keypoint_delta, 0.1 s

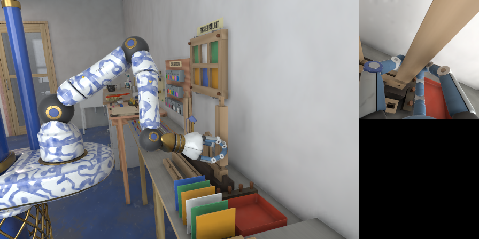R 134 292 790, 92 27 27, 28 1 -96, 21, tips 0 -41 146, 4 6 144, -6 6 144. Base. Camera 1263, -1 22 97, 100 4 0

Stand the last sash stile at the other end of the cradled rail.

R500513500498501506502501494t500532489i471480471m531481470 B500500500
